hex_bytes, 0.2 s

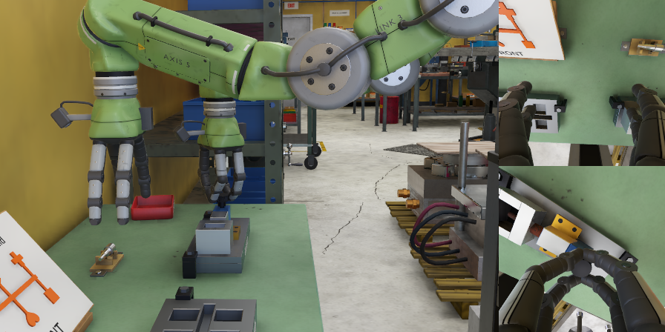R -57 258 1092, 0 100 -1, -51 1 86, 0, tips 20 -3 144, 18 6 146, -18 4 145, -18 -6 145. L -185 202 822, 0 100 0, 3 0 100, 126, tips 18 74 147, 18 -74 147, -18 -74 147, -18 74 147. Base. Camera 353, 0 18 98, 100 2 0

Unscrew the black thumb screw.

7FD7FE81A8017FD835FFF80267E8B4800A0E927800A1B9278005F291A800800800800800800000800800800800800800800800800800800800800800800
